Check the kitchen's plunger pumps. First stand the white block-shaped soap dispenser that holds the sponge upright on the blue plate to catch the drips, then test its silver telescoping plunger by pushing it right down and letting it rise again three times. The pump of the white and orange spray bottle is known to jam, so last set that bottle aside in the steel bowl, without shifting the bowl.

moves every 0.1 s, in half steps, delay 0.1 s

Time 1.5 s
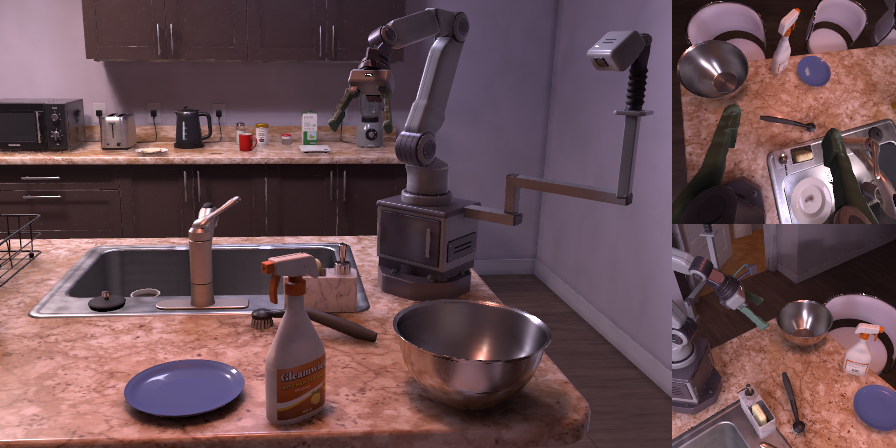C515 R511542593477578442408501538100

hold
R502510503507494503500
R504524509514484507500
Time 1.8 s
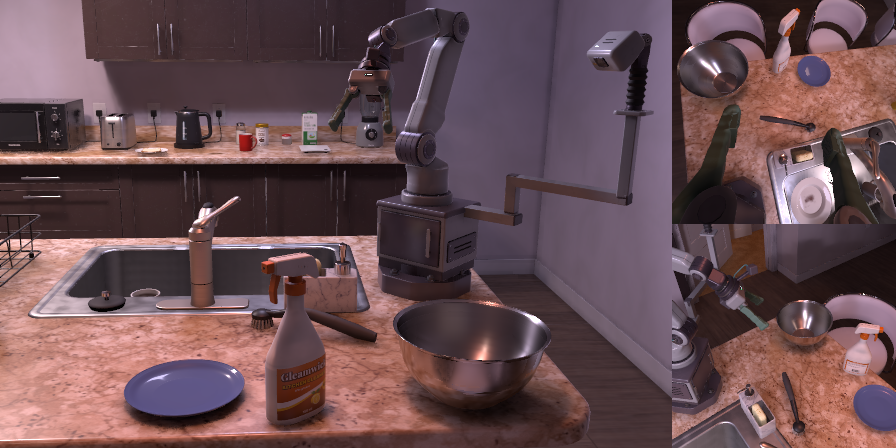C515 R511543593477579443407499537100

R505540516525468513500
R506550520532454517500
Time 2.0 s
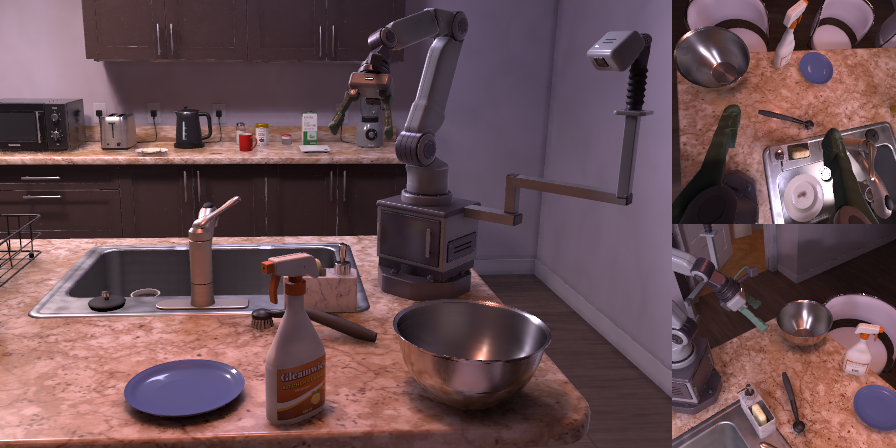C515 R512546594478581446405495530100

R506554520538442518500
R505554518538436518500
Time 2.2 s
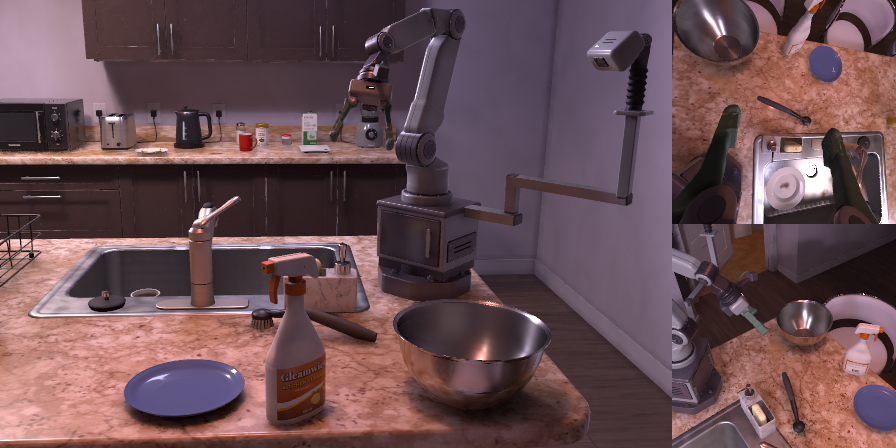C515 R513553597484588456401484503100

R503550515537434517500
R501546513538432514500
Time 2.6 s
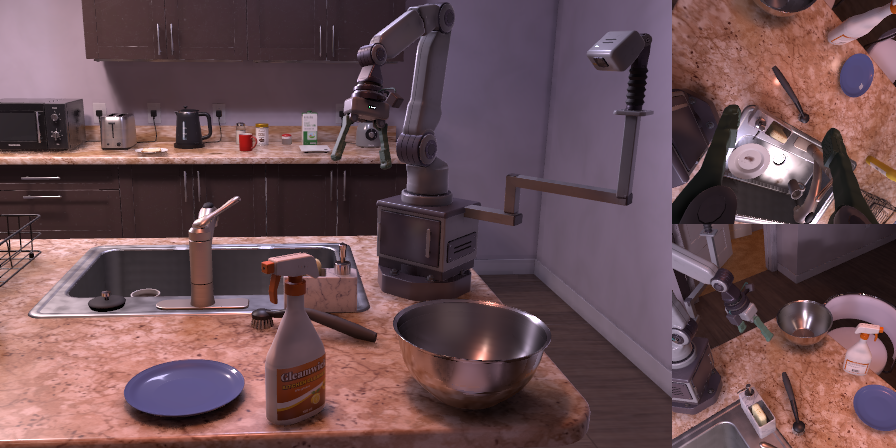C515 R513563600493597475416481450100

R501538509530430507500
R501538509531428504493
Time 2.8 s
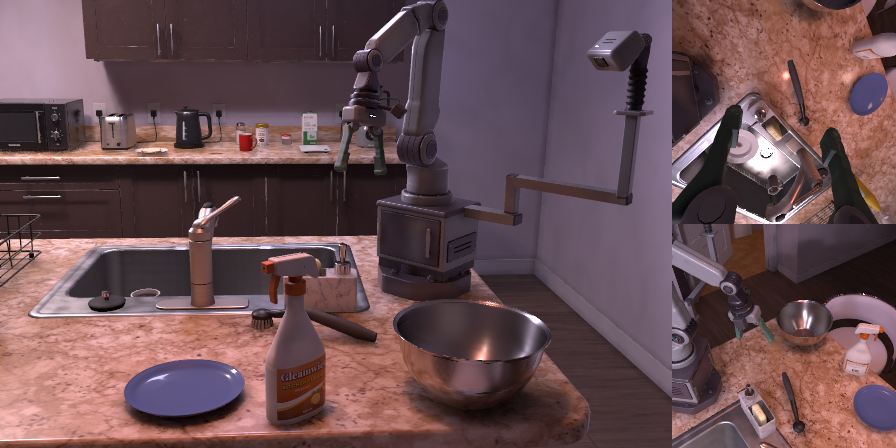C515 R513566601496598483427485433096

R500538507529428500500
R497536507528428496494
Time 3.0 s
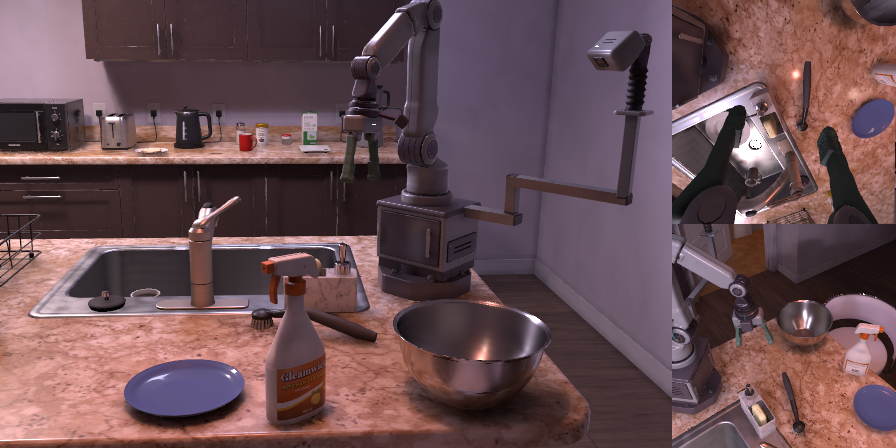C515 R513571602499600496455496411089

R497536507527428494500
R497536507528428492493
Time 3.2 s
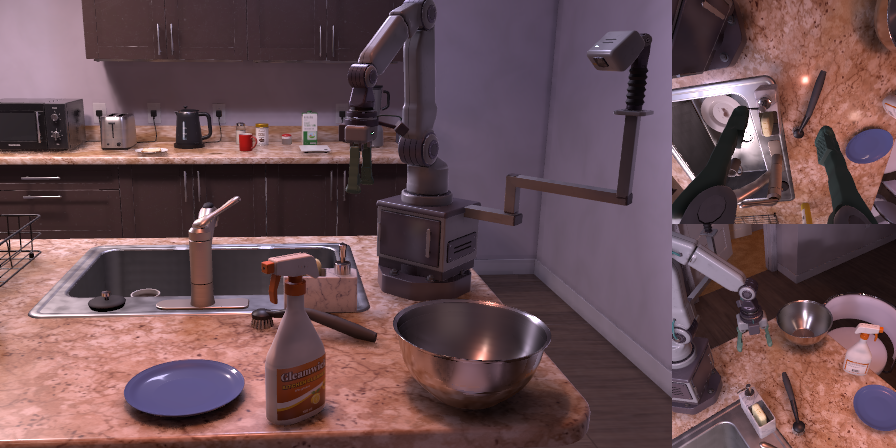C515 R513574602501600504473504404083

R497534507527428490500
R496534505527426487493
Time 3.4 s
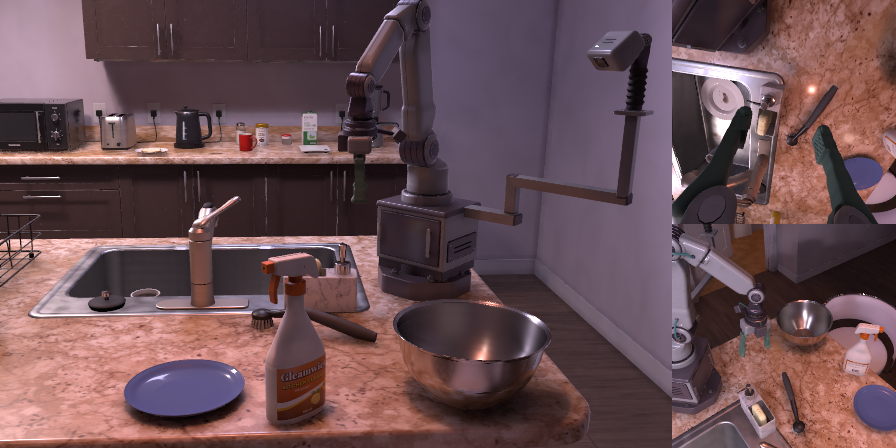C515 R513579603502598517507517402076

R495536503526428485500
R495536503527430483493
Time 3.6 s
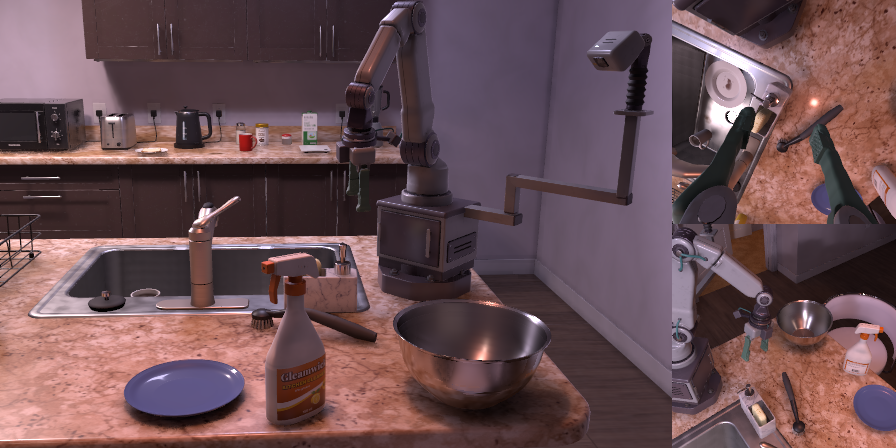C515 R512582604501597525528524407069

R495534503527430480500
R495536503528430477492
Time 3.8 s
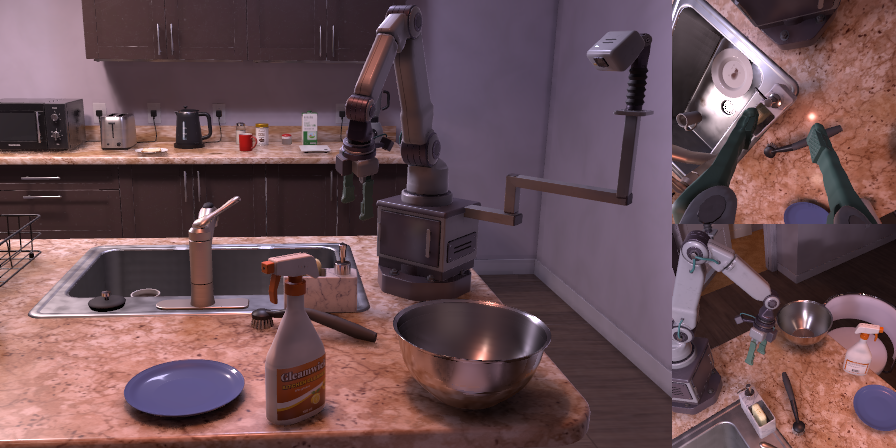C515 R512586604500594535553530421062

R494538502527432475500
R494538502528432473494
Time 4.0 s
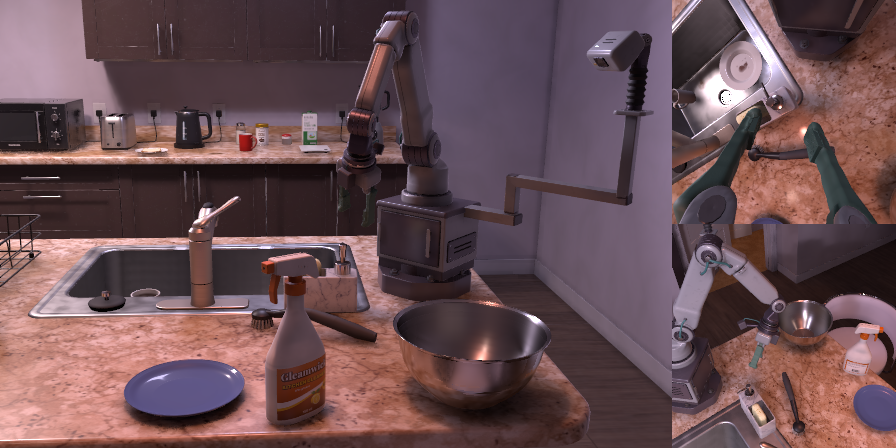C515 R511590604498589545574531441054

R493540500528434470500
R491542501532436468500
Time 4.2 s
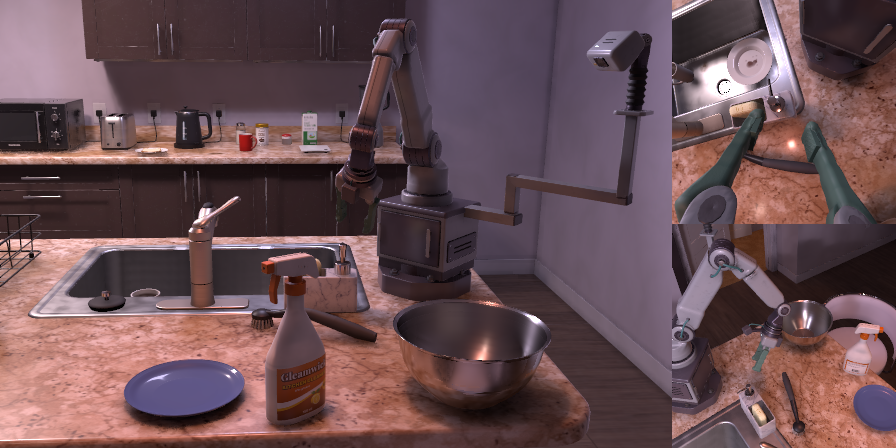C515 R510594605495584553590527465049

R490544499530442469500
R489546498528446470500
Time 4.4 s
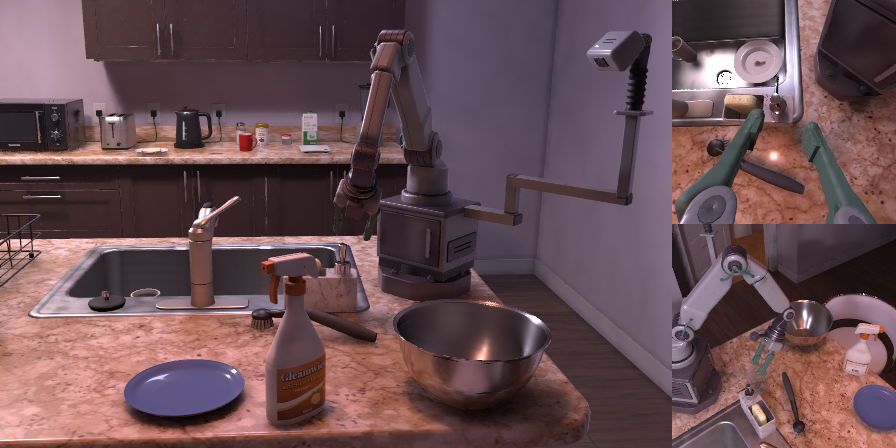C515 R509599605492578562598518490049

R491540497524458475500
R493530497517472482500
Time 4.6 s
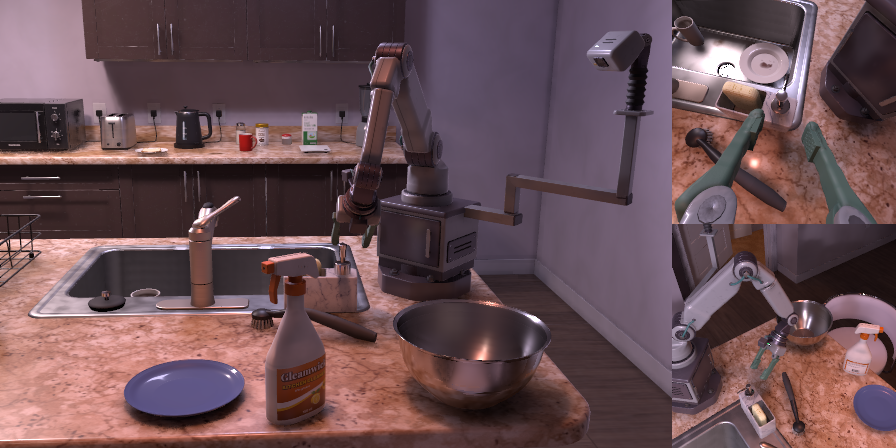C515 R508604604488573568599507510049

R496518498508484490500
hold
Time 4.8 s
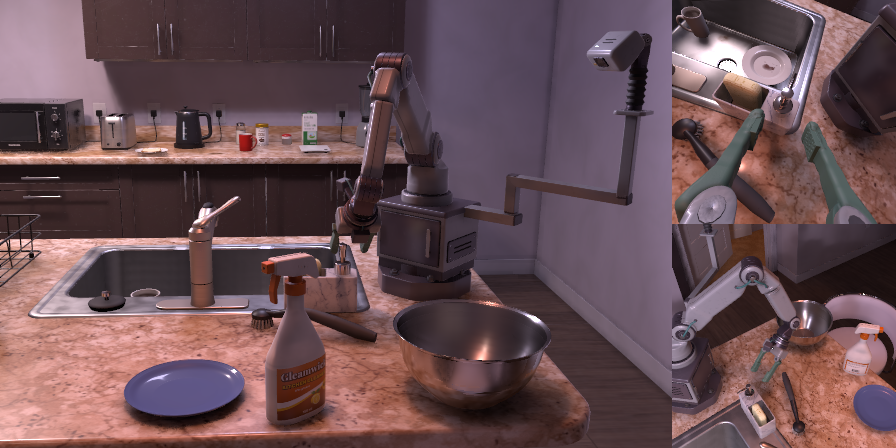C515 R507607604486569571598500520049

hold
R499502503
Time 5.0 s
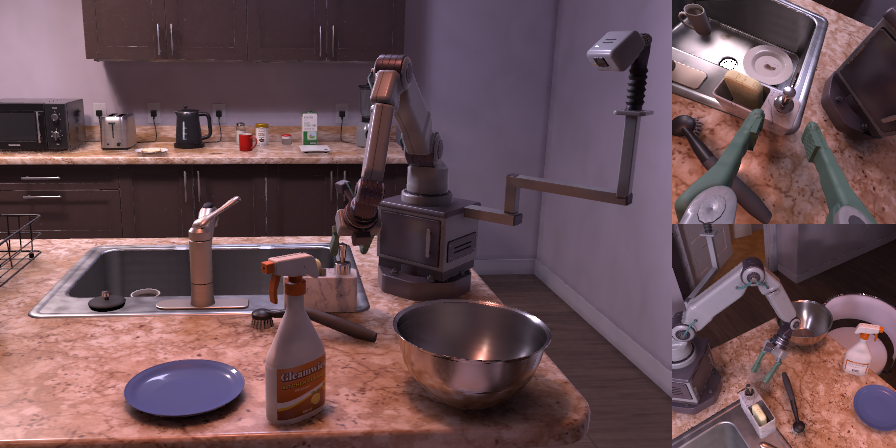C515 R507607604485569571598500521049

R497512514500500500500
R492524529
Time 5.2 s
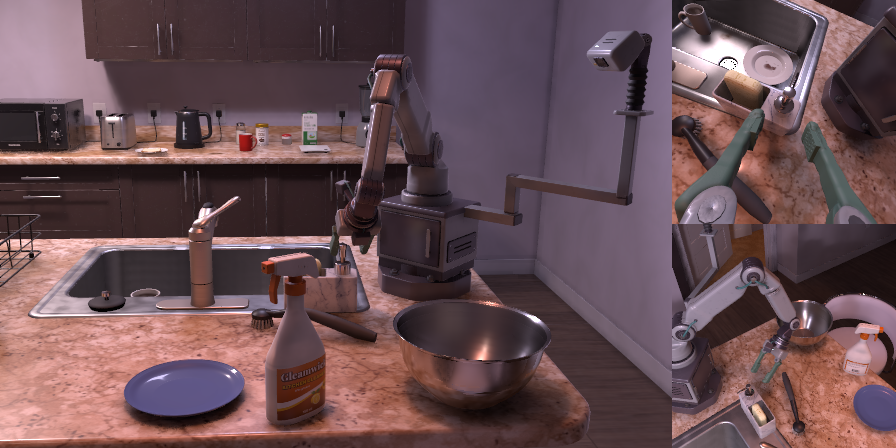C515 R507608604485569570598500520049

R489536543
R489544550
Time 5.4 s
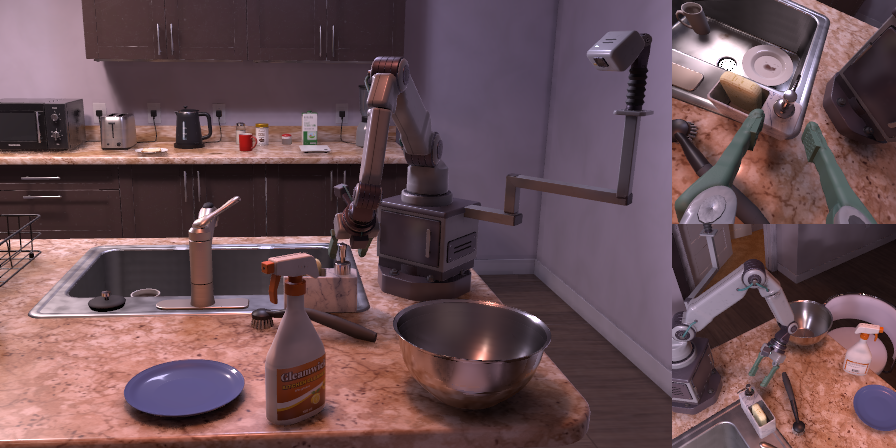C515 R506611608485569571598500521049

R490542547
R492536539
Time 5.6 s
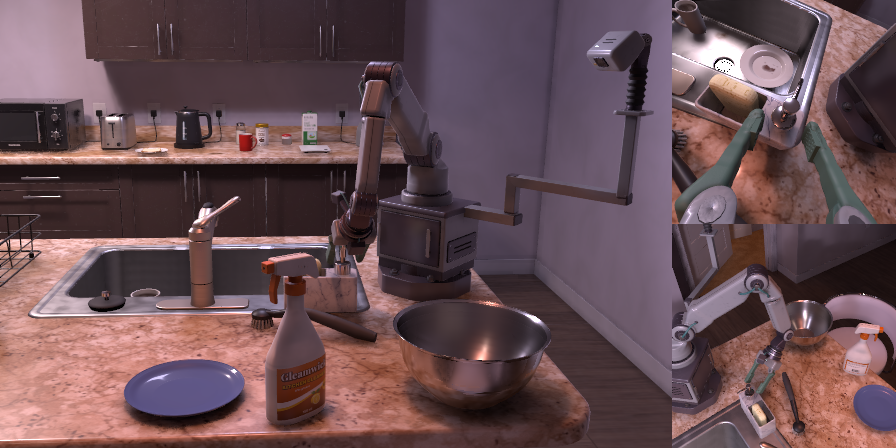C515 R505616614486569571598500520049

R493528530
R495522522
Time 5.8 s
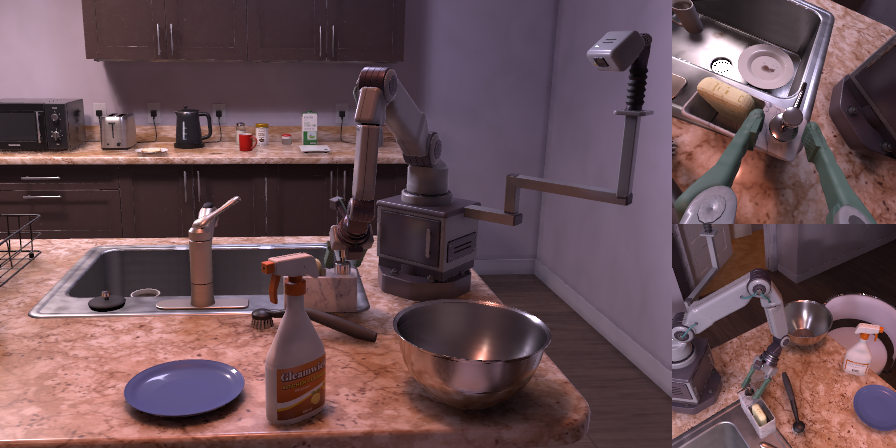C515 R504620619486569571598499520049

R498512511
hold
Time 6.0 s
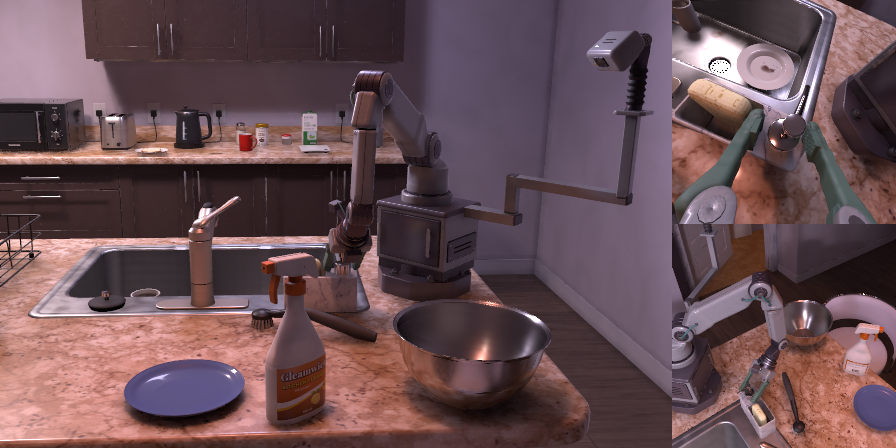C515 R504621620486569571598499520049

hold
R499500498500500500460
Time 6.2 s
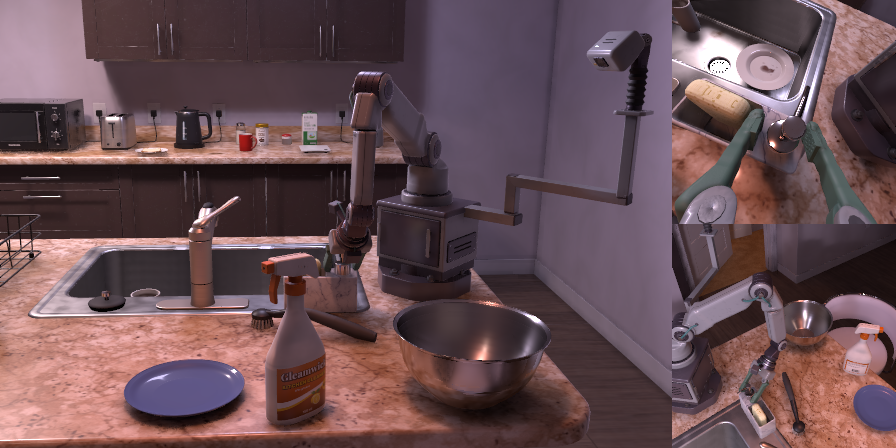C515 R504621620486569571598500520049

R500500500500500500460
R500500500500500500460
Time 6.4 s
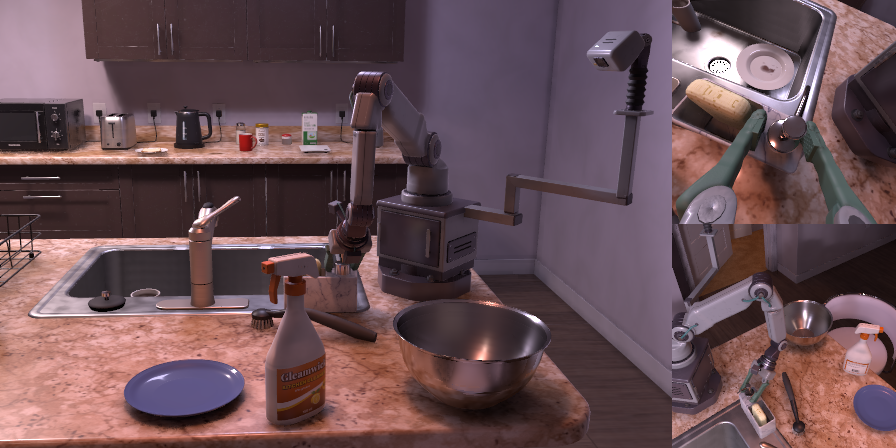C515 R504622620486569571598499520036

R500498500500500500490
R500498500500500500490
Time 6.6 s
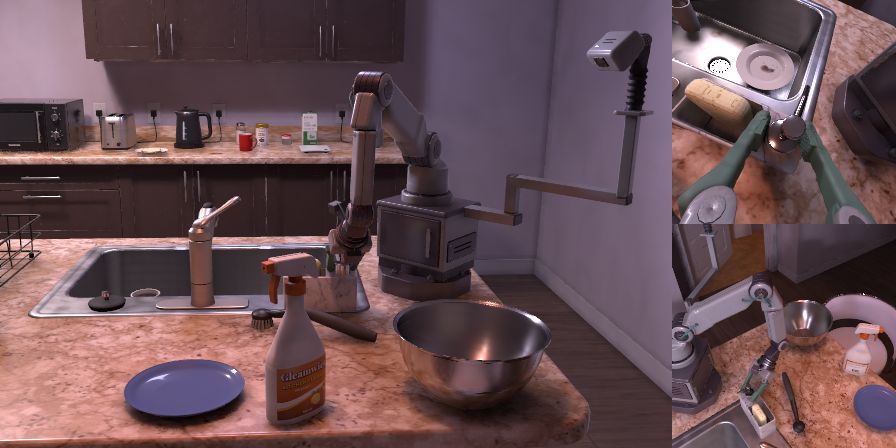C515 R504622620486569570598499520035

R500498500500500500490
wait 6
R499498498
hold
hold
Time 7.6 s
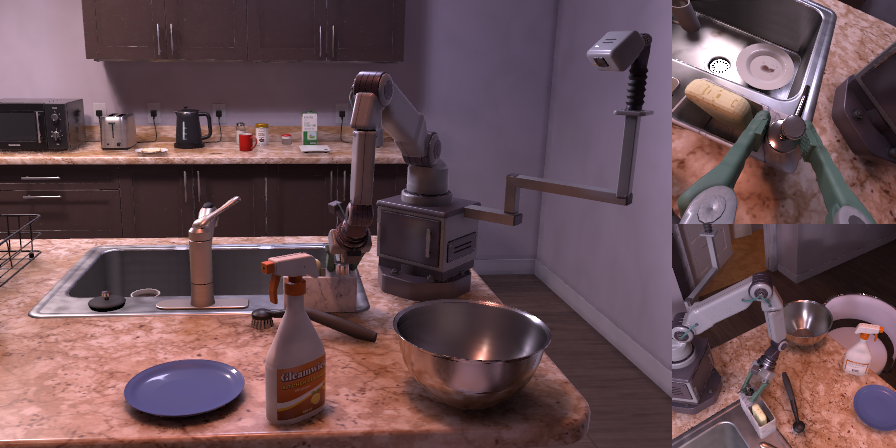C515 R504622620486570570598499520035

hold
R499476498
R494452494501498502500
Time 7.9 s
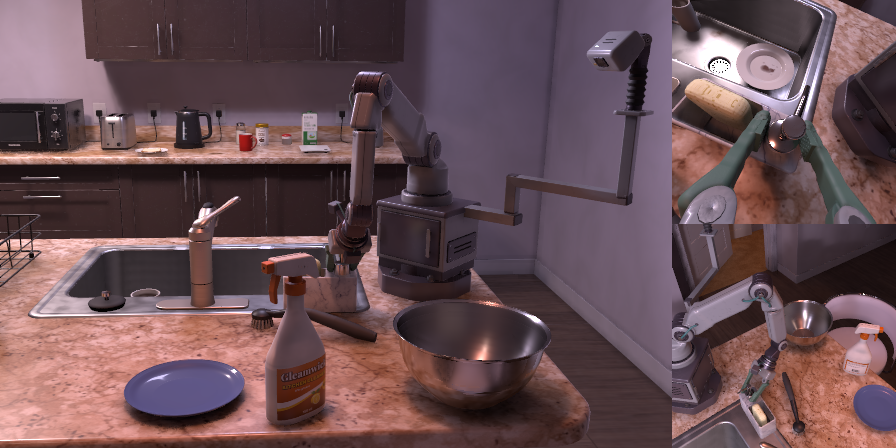C515 R504621620486569570598499520035

R483428480501486502500
R472412463502472499500
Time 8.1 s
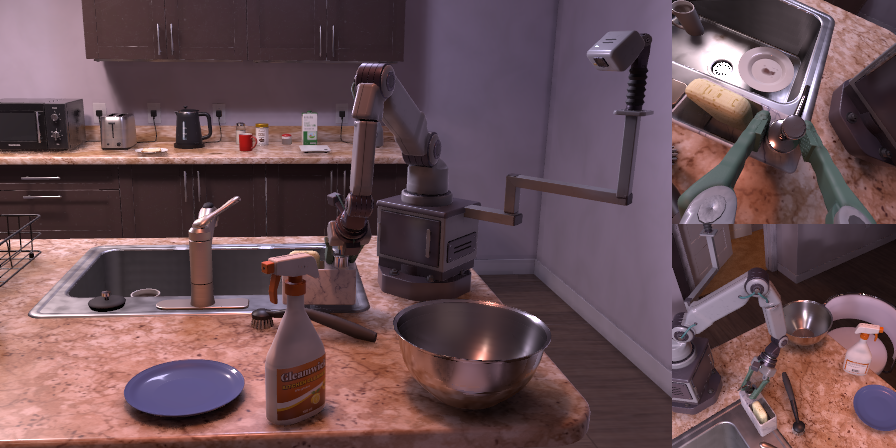C515 R503615619484569570598500522035

R452428436502460499500
R432458413501454502500
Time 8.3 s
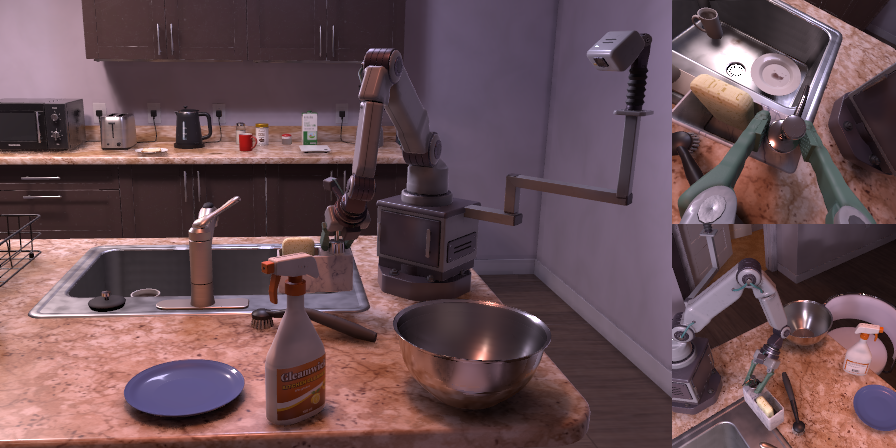C515 R499606614477569568594498534035

R421482403501450502500
R420494402501448502500
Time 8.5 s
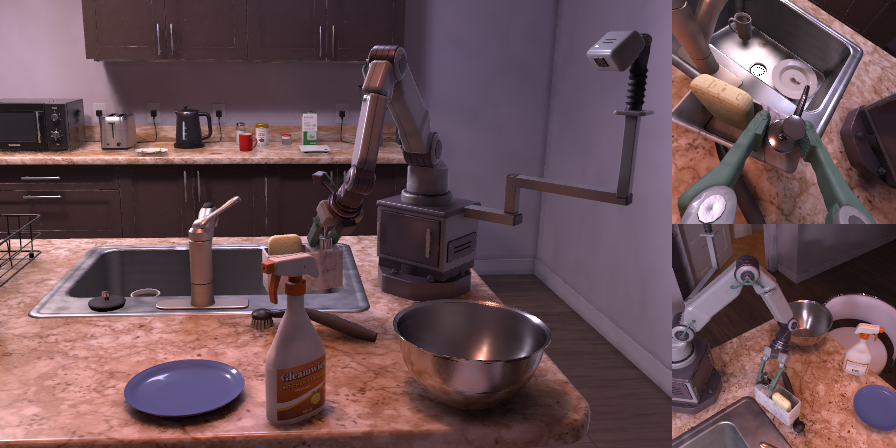C515 R489602602462569562584498554035

R423498402498444501500
R427498405497444502500
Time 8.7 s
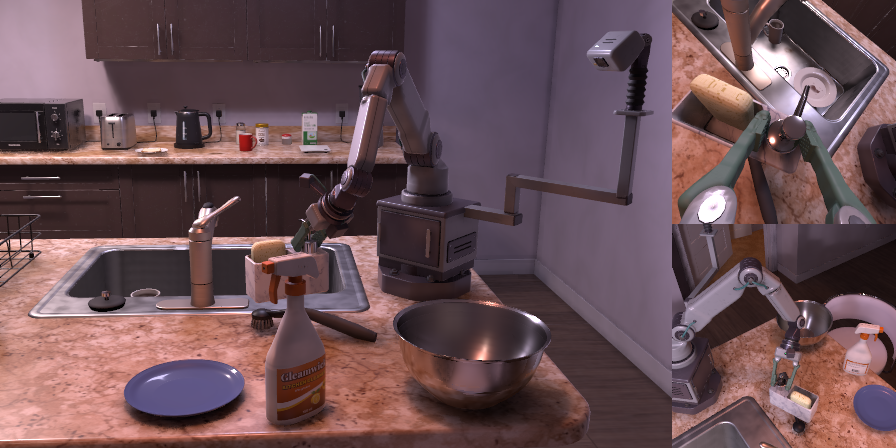C515 R482602594453569556575498566035

R429500408497444502500
R430500407498444501500
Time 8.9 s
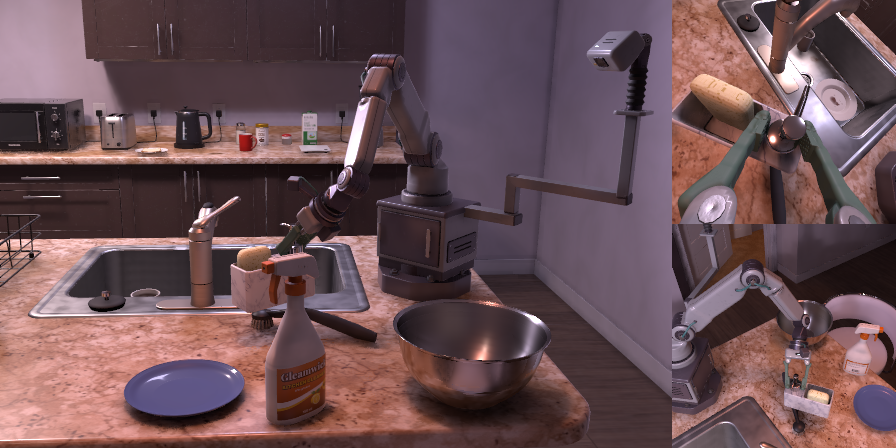C515 R473602581441569541556499583035

R432498408498444501500
R432498408498442501500
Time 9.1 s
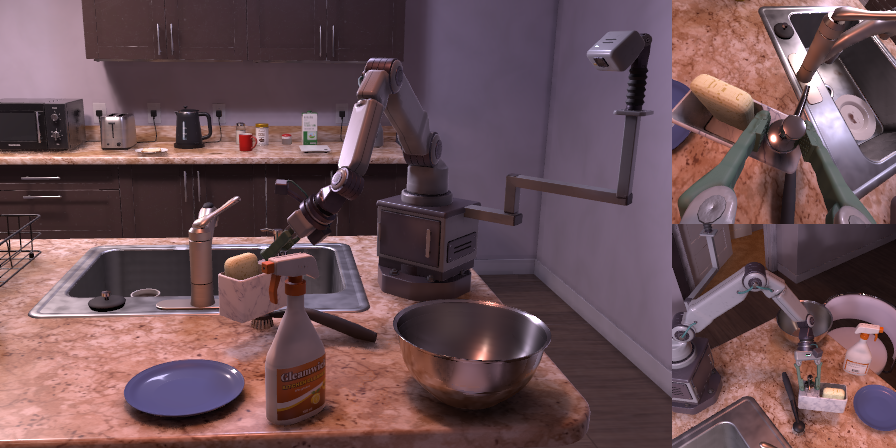C515 R465602572434569528538499593035

R432498408497442502500
R433500407496444500500
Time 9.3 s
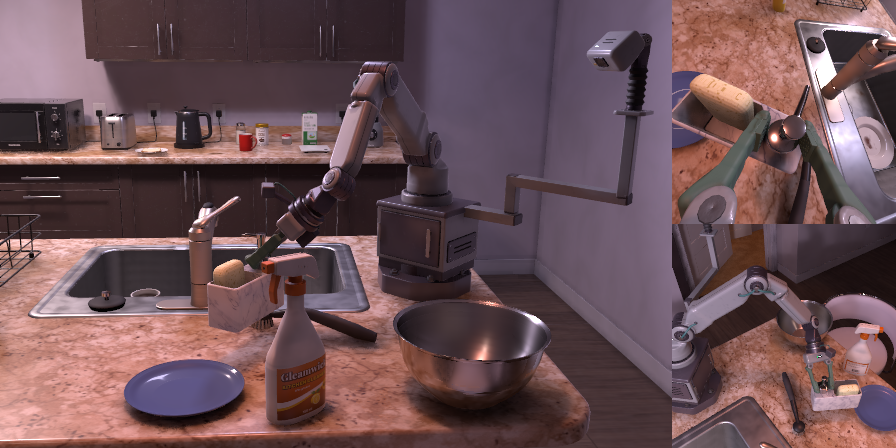C515 R460602565430569517522499597035

R435500406497444499500
R432500406500444500500
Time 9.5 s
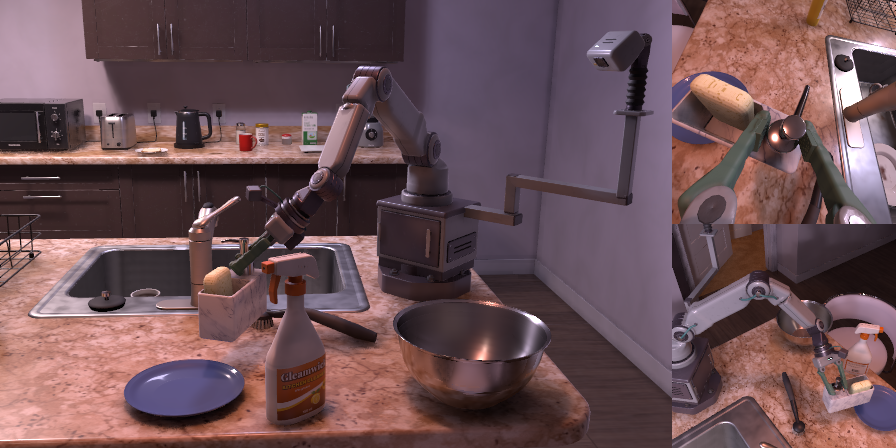C515 R452602555428570502502500600035

R434502409500446500500
R441508416497450499500
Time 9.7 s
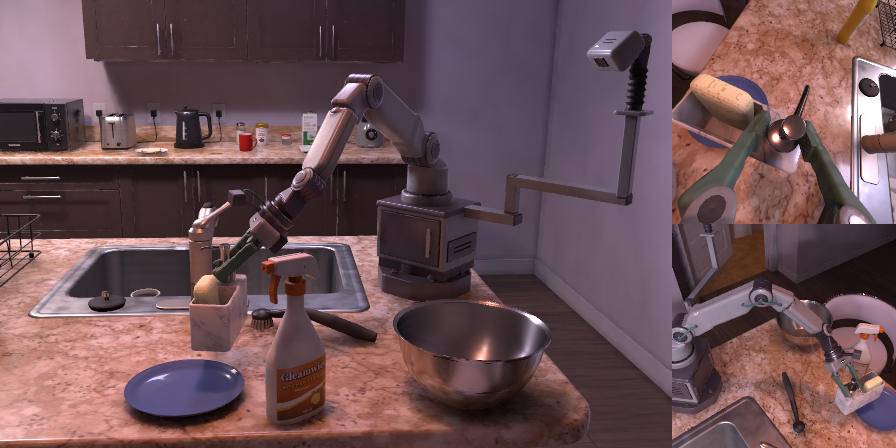C515 R444603543430570485478499597035

R450514425497458499500
R458518439498470501500
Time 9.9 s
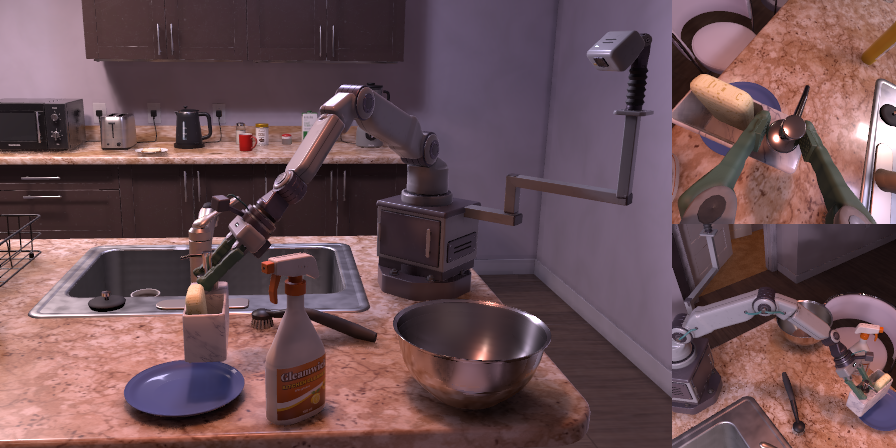C515 R438605535434570474463499593035

R464520447498478501500
R470520457497484499500
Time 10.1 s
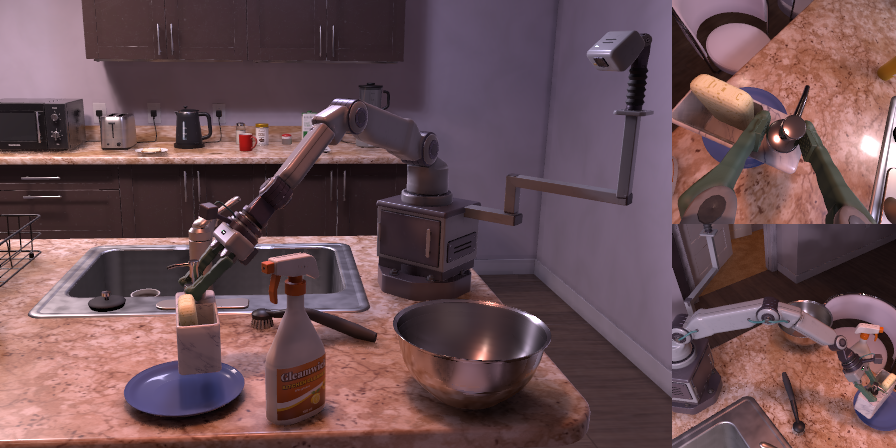C515 R435607531435570470456499590035

R476518466496490500500
R481514474497492502500
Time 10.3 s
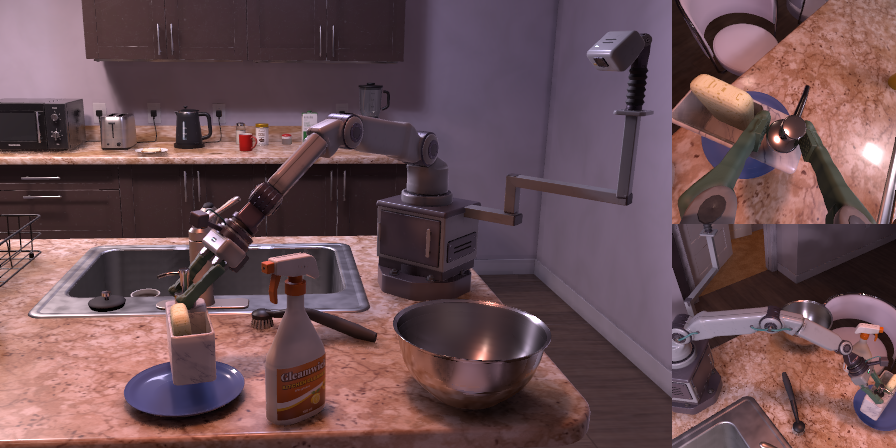C515 R432609527437570466452499588035

R490508485
hold
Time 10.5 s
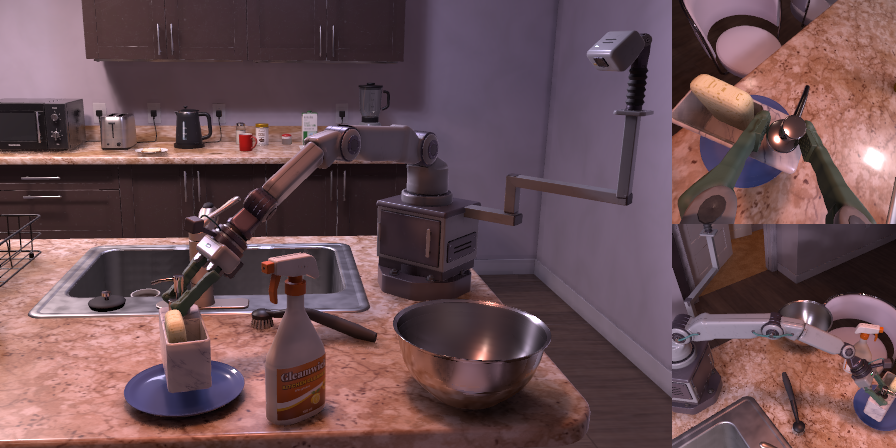C515 R430611524437569464450499586035

hold
R499498498499500498500
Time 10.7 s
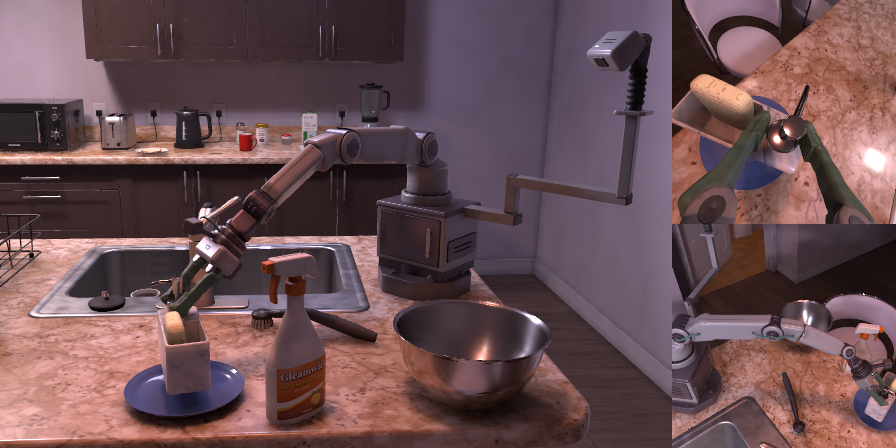C515 R430611524437569464450499586035

hold
hold
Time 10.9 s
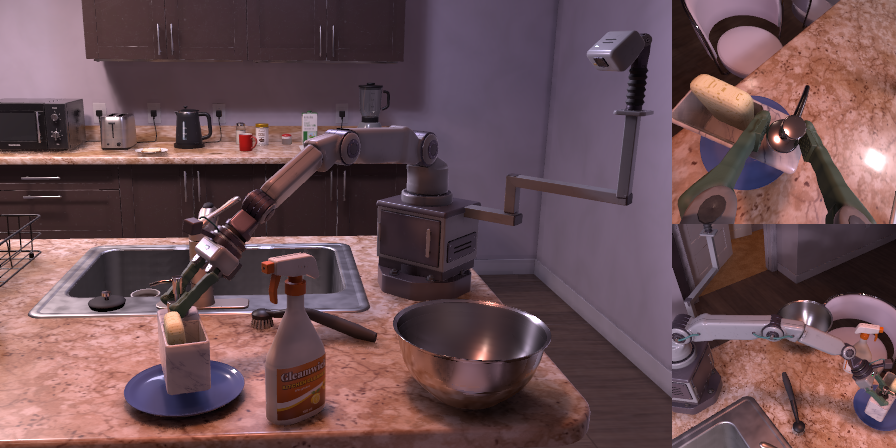C515 R430611524438570464450499586035

R499518503497500499500
R499540503
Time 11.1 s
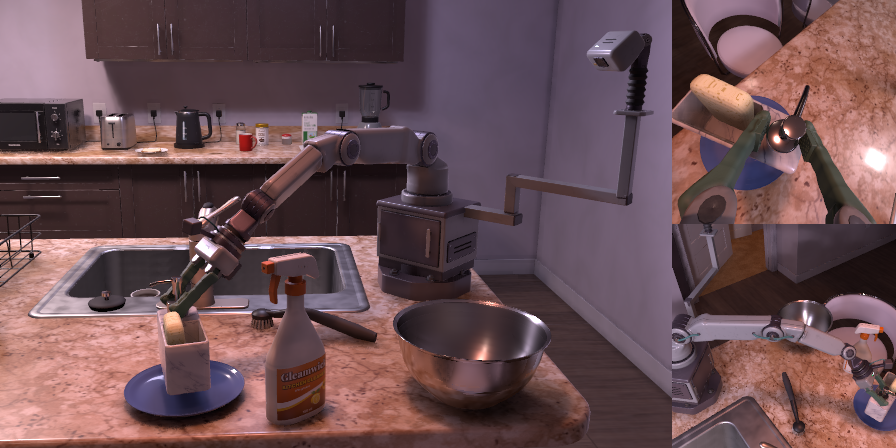C515 R430612524438569464450500586035

R499542503499500498500
R500526500
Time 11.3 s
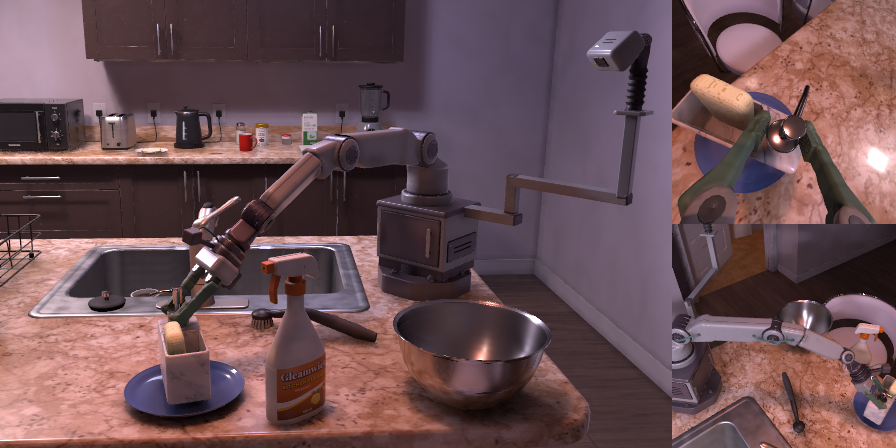C515 R430617525438570464450500586035

R500512500
hold
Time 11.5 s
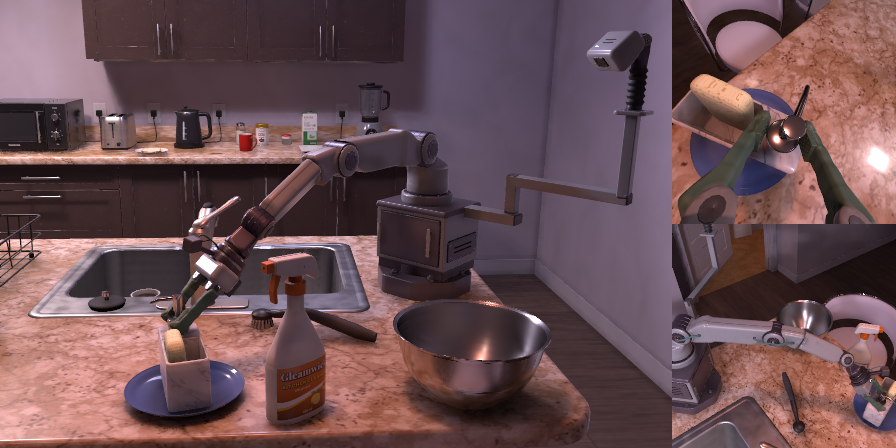C515 R430619525438570464450500586035

hold
R500504500499500498514
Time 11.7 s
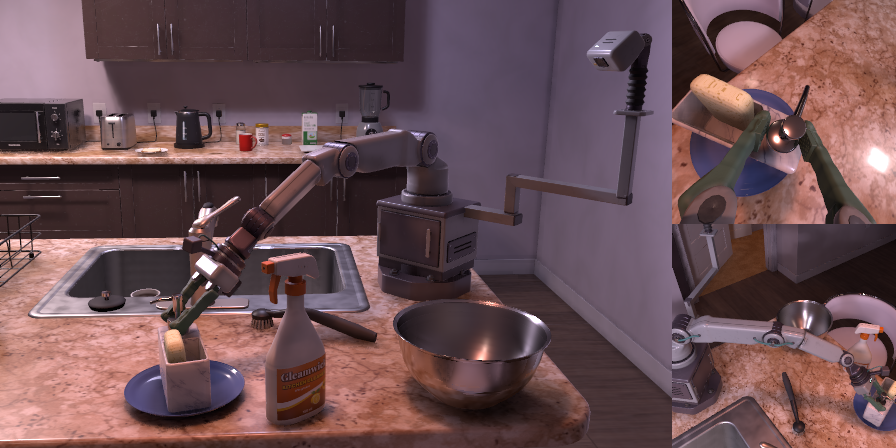C515 R430619525438570464450500586035

hold
hold
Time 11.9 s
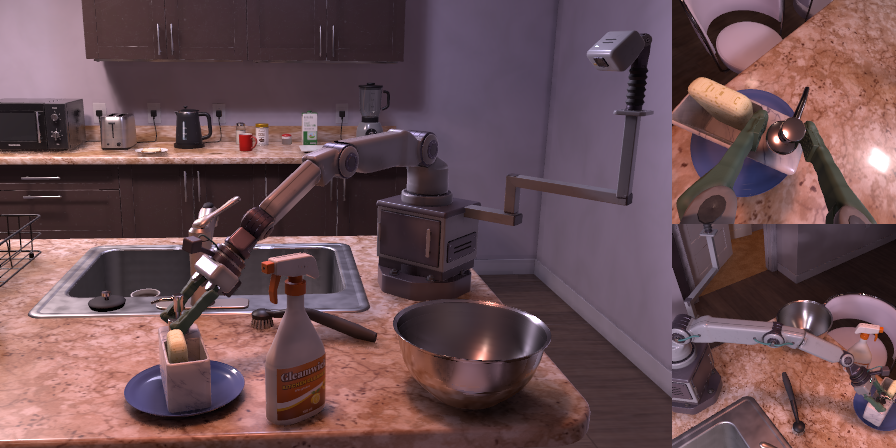C515 R430619525438570463450501586047

R501502502502500499500
R501500502
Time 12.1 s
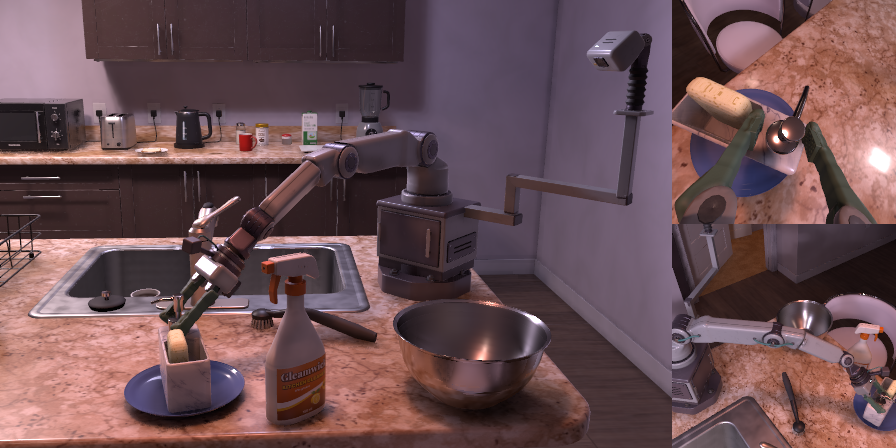C515 R430619525438570463450501586049

R502484499
R502464499
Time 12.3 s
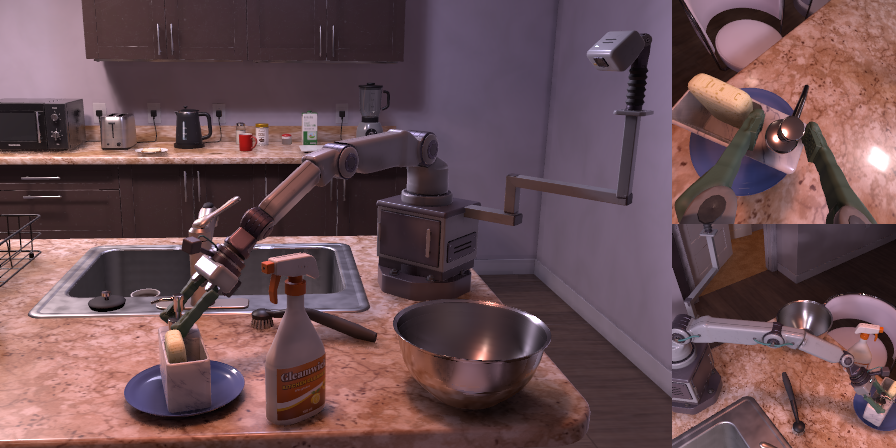C515 R430618525439570464450500586049

R500442500
R500428500500500500487
